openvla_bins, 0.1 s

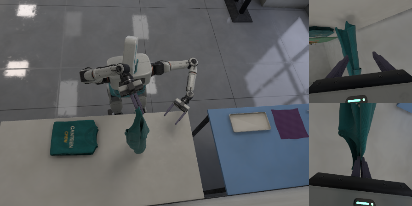R -71 51 1118, 39 91 -15, 91 -36 19, 4. L 126 122 1641, -62 72 -32, 78 60 -17, 96. Base. Camera 2587, 12 -43 -90

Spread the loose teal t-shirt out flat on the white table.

131 115 104 116 132 124 0 128 128 128 128 128 128 192 128 128 128
